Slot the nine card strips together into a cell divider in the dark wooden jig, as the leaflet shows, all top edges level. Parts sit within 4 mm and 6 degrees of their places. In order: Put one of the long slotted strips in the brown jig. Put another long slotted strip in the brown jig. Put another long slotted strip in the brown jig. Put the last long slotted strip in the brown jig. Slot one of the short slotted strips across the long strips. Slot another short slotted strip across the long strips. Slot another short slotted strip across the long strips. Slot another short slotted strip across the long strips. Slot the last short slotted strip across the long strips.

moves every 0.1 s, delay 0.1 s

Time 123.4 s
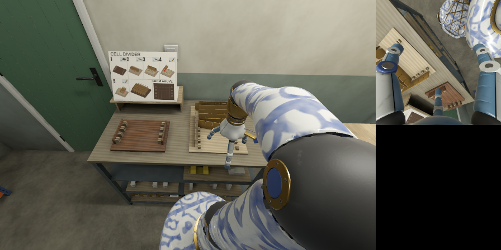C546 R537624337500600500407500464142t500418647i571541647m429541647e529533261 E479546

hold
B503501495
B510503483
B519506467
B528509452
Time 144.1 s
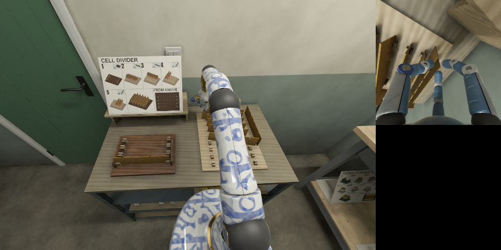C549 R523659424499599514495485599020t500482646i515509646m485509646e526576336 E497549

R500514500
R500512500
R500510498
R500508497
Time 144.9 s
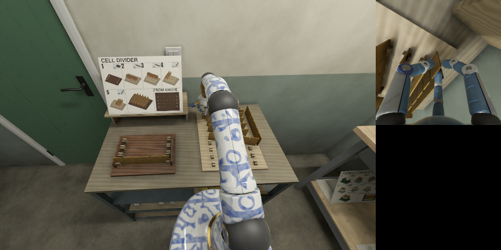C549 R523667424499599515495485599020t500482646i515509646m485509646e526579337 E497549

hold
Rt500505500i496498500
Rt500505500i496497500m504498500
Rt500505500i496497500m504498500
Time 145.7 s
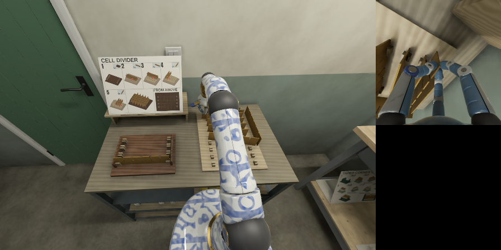C549 R523667424499599515495485599006t500489647i510506647m491506647e526579337 E497549

Rt500507497i492495496m507495496
Rt500520489i477487485m520488484
Rt500530480i467481471m530482470
R500495500t500531477i466480466m533480465
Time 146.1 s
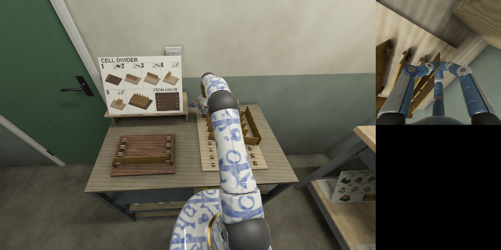C549 R523667424499599515495485599000t500490646i506504645m495504646e526579337 E497549

R500485500t500530478i467480467m532480466
R500471499m532480466
R500459499
R500451499
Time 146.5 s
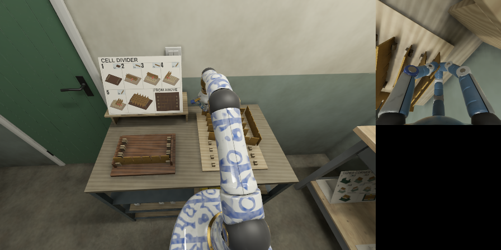C549 R523658423499599515495485599000t500491646i505504645m496504645e526576336 E497549

R501449499
R501448500
R500447500
R498454490
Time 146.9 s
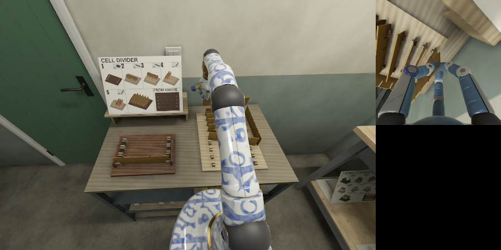C549 R523636424499599515494485599000t500491646i505504645m496504645e527571333 E497549

R496465471
R494477455
R492488447499501500500
R492496445498501500500
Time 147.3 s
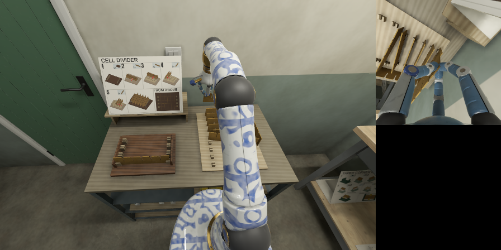C549 R522623410499599516495484599000t500491646i505504645m496504645e526557322 E497549

R492499444497500500500
R492500444
R491501444497500500500
R489500445
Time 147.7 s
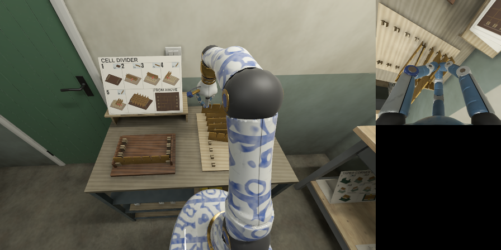C549 R518623387499599514495486599000t500491646i505504645m496504645e526542302 E497549

R486500445497500499500
R481500447497500499500
R475501451496500500500
R467501455
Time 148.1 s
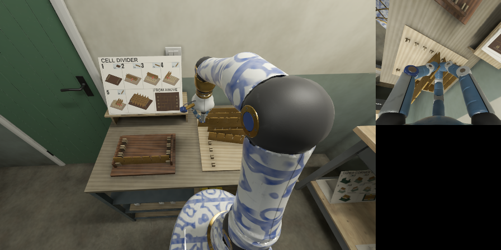C549 R512623364500599511495489599000t500491646i505504645m496504645e529535283 E497549

R460500461497500500500
R454500468497500500500
R450500476497500500500
R446501484497500500500
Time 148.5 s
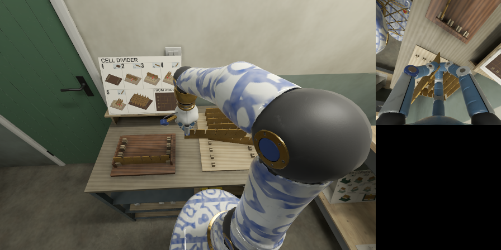C549 R494623348500600508495492600000t500491646i505504645m496504645e529533274 E497549

R444501490497500501500
R444500495497500501500
R444500499
R443500503499500500500
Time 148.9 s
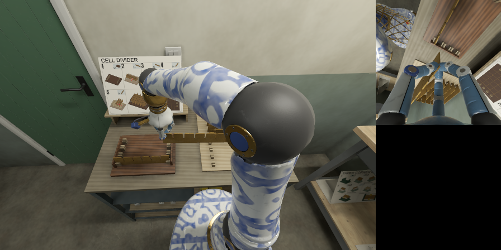C549 R471623344500600504495496600000t500491646i505504645m496504645e522535280 E497549

R443501506498500501500
R443501507
R444500507499500501500e463522520
R444500507
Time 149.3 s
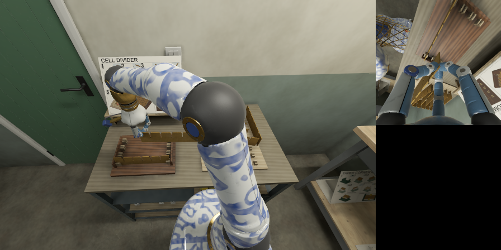C549 R447623346501600502495498600000t500491646i505504645m496504645e508541291 E497549

R444501508499500501500
R446505508
R446511507
R452523506
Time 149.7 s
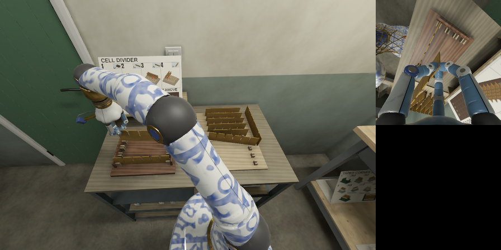C549 R424624348501600500496500600000t500491646i505504645m496504645e491554299 E497549

R463536505
R477540504
R489535503
R496523502
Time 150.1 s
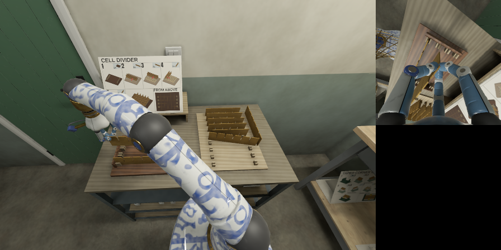C549 R410638350501600500496500600000t500491646i505504645m496504645e478571304 E497549

R499511501
hold
hold
R501500500
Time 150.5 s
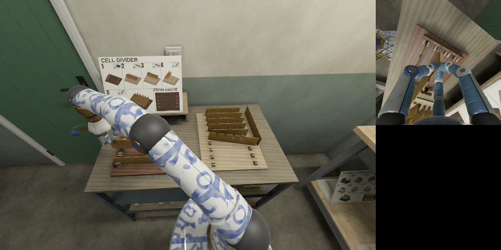C549 R410643350500600500496500600000t500491646i505504645m496504645e477572305 E497549

hold
hold
R500509501500499500500
R500519501500498499500
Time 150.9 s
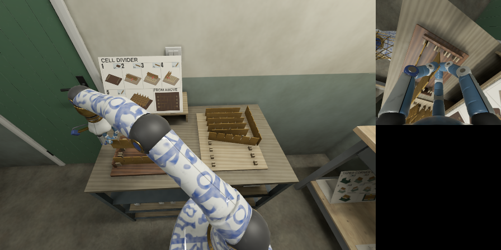C549 R410643350500600500495499600000t500491646i505504645m496504645e477572305 E497549

R500524500500498499500
R500524500
R501520500500499500500
R501517500
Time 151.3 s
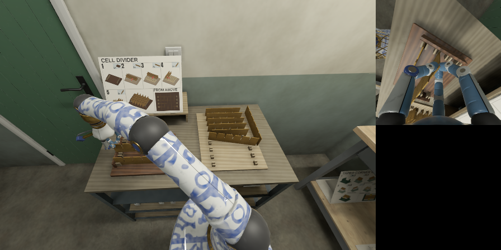C549 R410653350501600500493500600000t500491646i505504645m496504645e476575306 E497549

R500517500
R500518500
R500519500
R501517500
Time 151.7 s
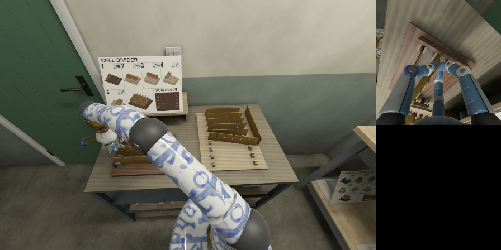C549 R410661350501600500493500600000t500491646i505504645m496504645e475577307 E497549

R501511500
hold
hold
Rt500523485i474484477m526484476
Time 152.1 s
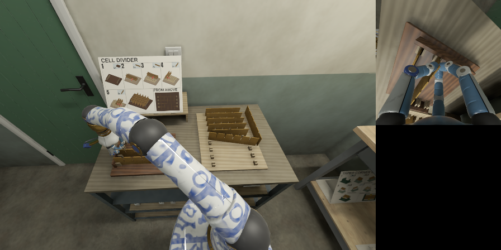C549 R410665350501600500493500600000t500491646i506504645m496504645e475578307 E497549

Rt500508496i490494494m510494494
Rt500499500i501500500m499500500
Rt500499500i501500500m499500500
Rt500499499i501501499m499501499
Rt500499499i501501499m499501499
Rt500495500i505502500m494503500
Rt500492500i506502501m492503500
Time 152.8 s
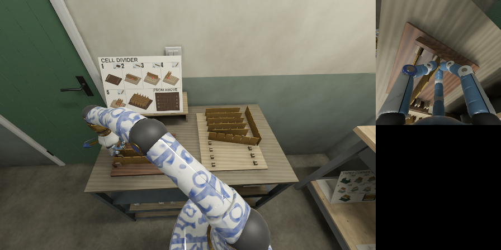C549 R410665350501600500493500600004t500488646i508506645m493506646e475578307 E497549

Ri506502502m493503501
Rt500498500i504502501m495502501
R500498500i503501501
R500489500
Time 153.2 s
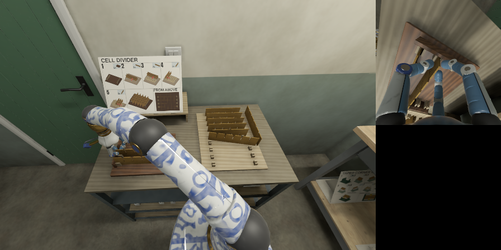C549 R410665350501600500493500600018t500481646i514508646m486509646e475578307 E497549

R502478500
R511468501500502500500t500500501
R522463503500504500500
R538471505500506500500
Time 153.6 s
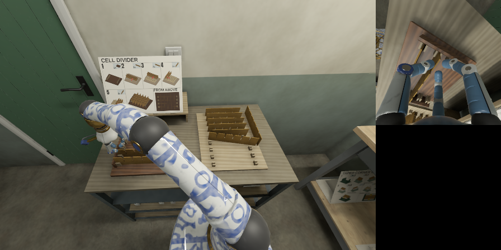C549 R412657351501600501494499600019t500482646i515509647m485509646e477574306 E497549

R550482506499508500500
R555492507499511500500
R557497508500513499500
R558500507500514499500
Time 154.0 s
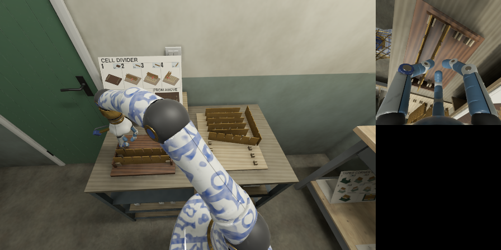C549 R430648353500600500505500600019t500482647i515509647m485509646e490558304 E497549

R558501507499515499500
R558500508499517500500
R557500508500518500500
R557500507500518499500
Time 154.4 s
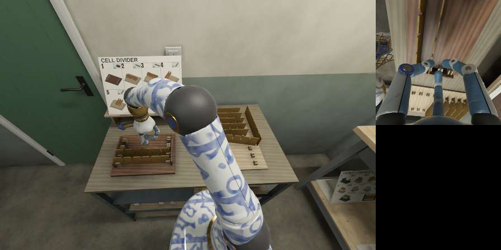C549 R455648356500600500527500596019t500482647i515509647m485509646e502549301 E497549

R556500507499519499500
R555501507499519499500
R554501507500519499500
R554500507500519499500
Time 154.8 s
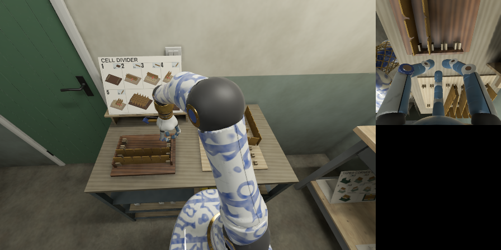C549 R479649360500600500553500585019t500482647i515509647m485509646e512543298 E497549

R554500506500519500500
R553500506500519500500
R553500507500519499500
R555500507500519499500
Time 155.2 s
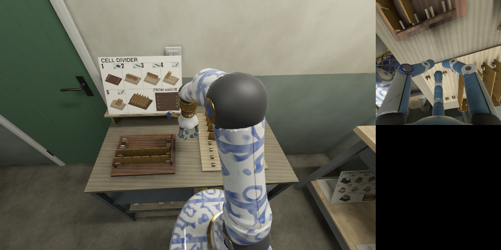C549 R501649362500600500574500567019t500482647i515509647m485509646e519541297 E497549

R555501507500519500500
R555500507500518500500
R556500507500518499500
R557500507500517499500
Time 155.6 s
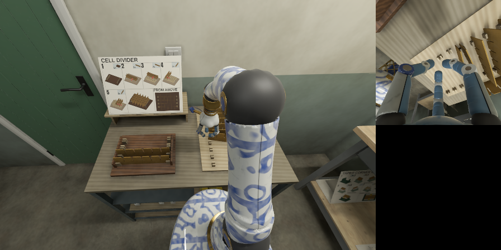C549 R525649366499600500590500544019t500482647i515509647m485509646e525540298 E497549

R558501507500517500500
R557501507500515500500
R557500507500514499500
R556500507500512499500
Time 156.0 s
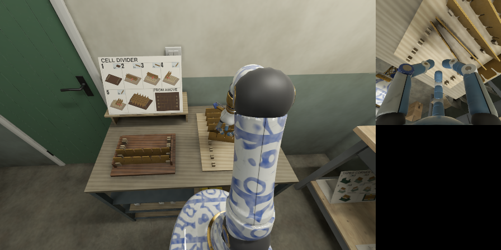C549 R549649369499600500598501521019t500482647i515509647m485509646e532542303 E497549

R556500507500511499500
R557501507500509499500
R557501507500507500500
R556503507
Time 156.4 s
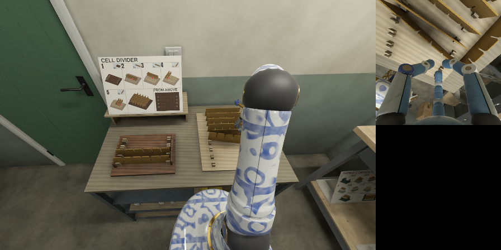C549 R573649372500600499600500504019t500482647i515509647m485509646e539547310 E497549

R554505507501501499500
R541510505
R526512503
R512510501
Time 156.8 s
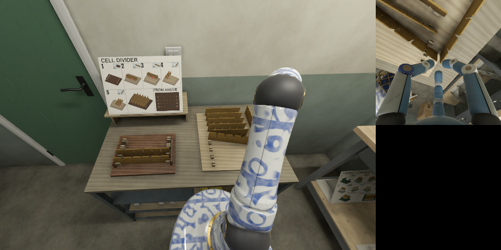C549 R595652375500600500600500501019t500482647i515509647m485509646e550554317 E497549

hold
R500501500
hold
hold
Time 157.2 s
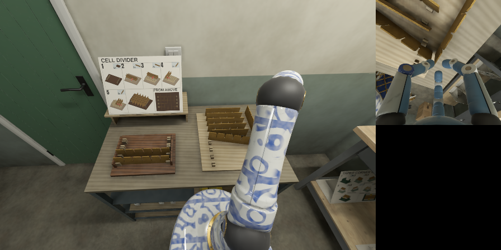C549 R598655375500600500600500501019t500482647i515509647m485509646e552556319 E497549

R501509501
R502517501
R502522501500499500500
R501521500
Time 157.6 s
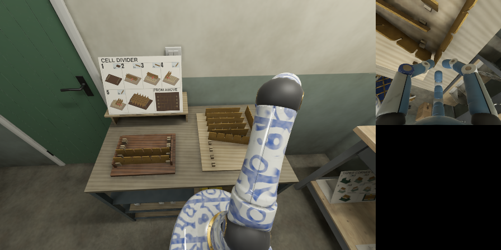C549 R598659376500600500600500501019t500482647i515509647m485509646e552557320 E497549

R500520500
R500516500
R500509500
hold
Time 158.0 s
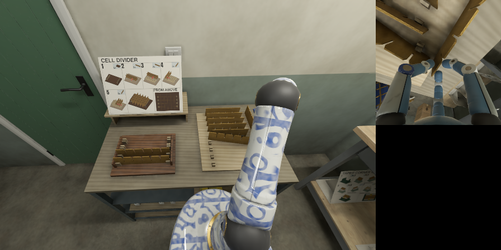C549 R599667376500600500600500502019t500482647i515509647m485509646e554561323 E497549

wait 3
Rt500506500i496498500m504497500
hold
Rt500506500i495498500m504497500
Rt500506500i495497500m505497500
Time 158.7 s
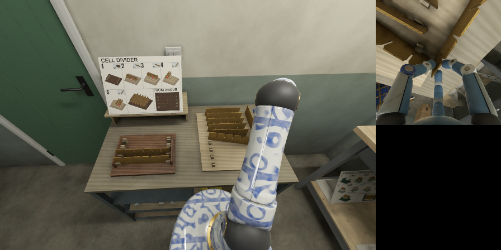C549 R599667376500600500600500502013t500486647i513507647m487507647e554561323 E497549

Rt500506500i495497500m504498500
Rt500501500i495497500m505497500
Rt500500499i500499499m506496499
Rm506496499
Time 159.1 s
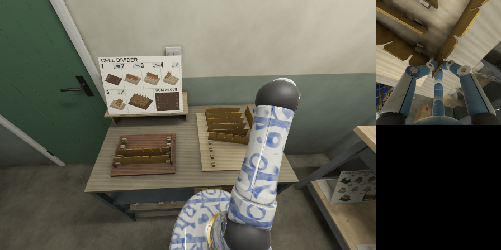C549 R599667376500600500600500502005t500490648i509506648m491506648e554561323 E497549

Rt500516492i485491490m514491490
Rt500527484i471483477m526484476
Rt500535476i463479465m534479463
Rt500532477i466479466
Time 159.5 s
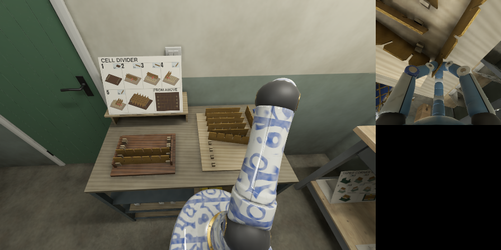C549 R599667376500600500600500502000t500491647i506505645m495505646e554561323 E497549

R500494500i466479466m533479465
R500485500
R500472499
R500460499
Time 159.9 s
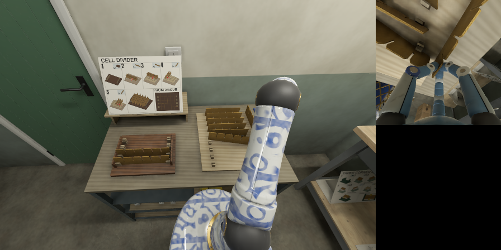C549 R599664376500600500600500502000t500493646i505505645m495505646e553560322 E497549

R500452500
R500449500
R500449500
R500449500
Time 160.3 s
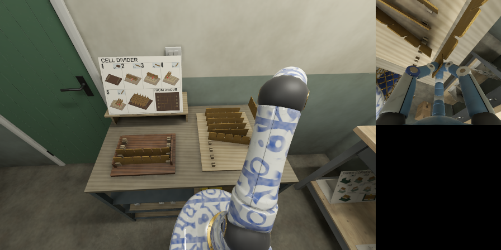C549 R599645376500600501600500502000t500493646i505505645m495505646e551553316 E497549

R490456497499497501500
R472467491499490501500
R456479487499481500500
R449490484499474500500
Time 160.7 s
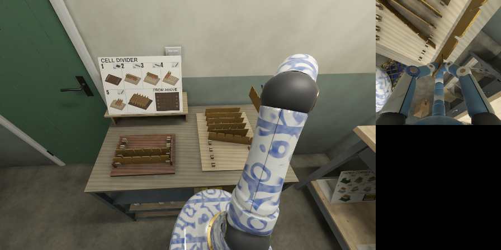C549 R593627374500600500600500509000t500493646i505505645m495505646e547547309 E497549

R448496484500468500500
R447499484499463501500
R448500484499461501500
R450501486499461500500
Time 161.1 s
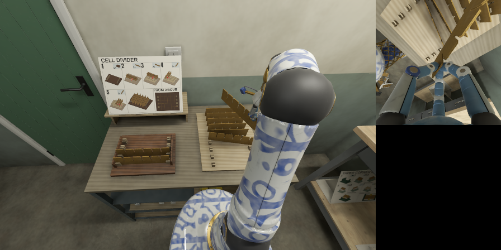C549 R572624367500600501586499551000t500493646i505505645m495505646e540539295 E497549

R450501487499461500500
R448500489499461501500
R447500491499463501500
R446500492499465501500
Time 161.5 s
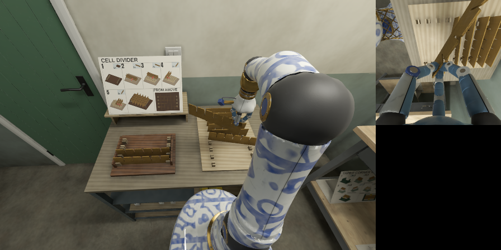C549 R550624362501600500545499590000t500493646i505505645m495505646e536535285 E497549

R445500494500470501500
R444500497500476501500
R444501499500484501500
R445501501
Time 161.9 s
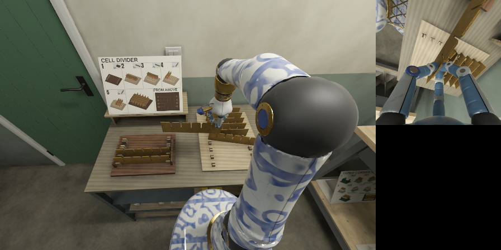C549 R527624359500600500501500600000t500493646i505505645m495505646e533534282 E497549

R446500503
R445499506
R444500508
R445500508
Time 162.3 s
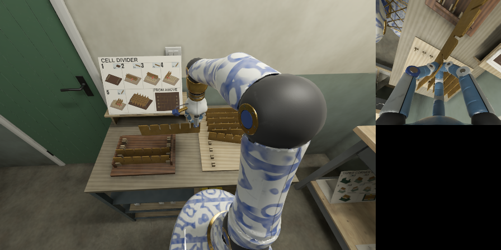C549 R503624360500600500495500600000t500493646i505505645m495505646e528536286 E497549

R446504508
R447510508
R453521508
R463533506
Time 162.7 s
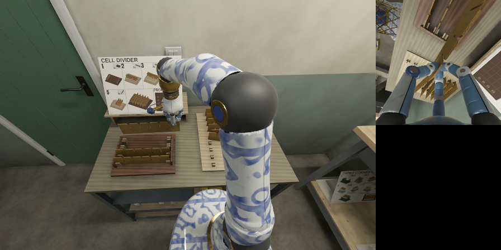C549 R480626363500600500495500600000t500493646i505505645m495505646e519540295 E497549

R475537504
R488533502
R497523501
R501511501
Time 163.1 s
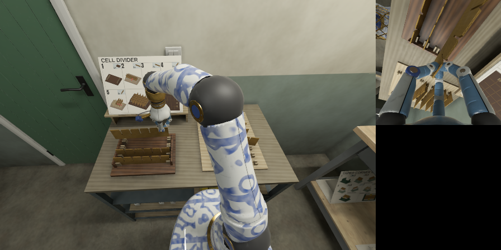C549 R469640364500600500495500600000t500493646i505505645m495505646e512546303 E497549

R501504500
hold
hold
hold
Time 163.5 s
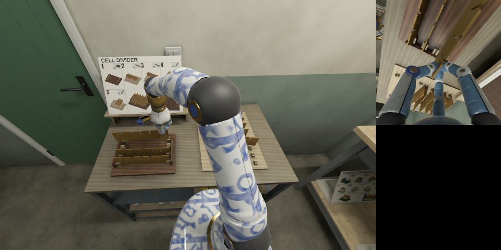C549 R468644365500600500495500600000t500493646i505505645m495505646e511547304 E497549

R501509500499500500500
R501519500
R501524500499501501500
R501525499499501501500
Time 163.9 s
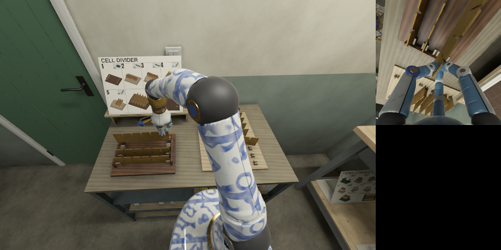C549 R469647364500600499495501600000t500493646i505505645m495505646e511548305 E497549

R501521500
R500518500
R500517500
R500518500
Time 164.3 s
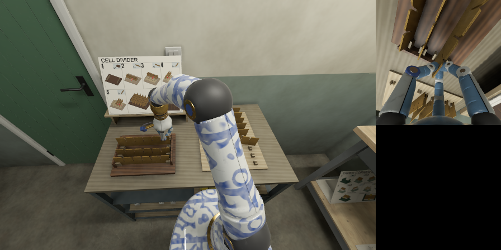C549 R469657364499600498496502600000t500493646i505505645m495505646e509551309 E497549

R500519500
R500517500
R500511500
hold
